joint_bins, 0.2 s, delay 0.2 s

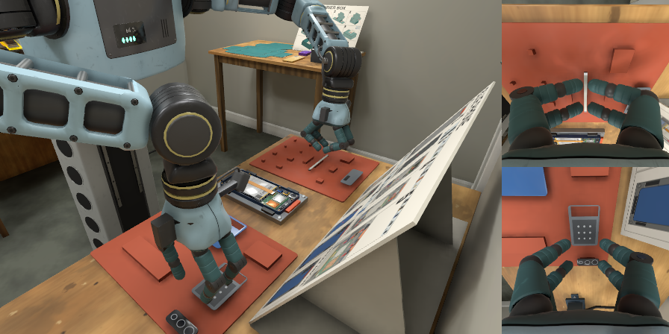R joints 97 63 -116 112 -95 70 -118, 427 -274 64, 0 0 -100, 97 -23 0, 39, tips 19 -28 131, 19 27 131, -19 27 131, -19 -28 131. L joints 84 51 -108 99 -91 64 35, 458 206 26, -3 -13 -99, 98 -21 0, 5, tips 19 11 109, 19 -11 109, -19 -10 109, -19 11 109. Torso joints 679. Base. Camera 625 -497 405, -41 76 -51, 88 47 -2

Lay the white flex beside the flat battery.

128 128 128 128 128 128 128 88 128 128 128 128 128 128 128 128 128 128 128 128 124 125 127 124 125 124 129 11 128 128 128 128 128 128 128 128 128 128 128 128 128 128 128 128
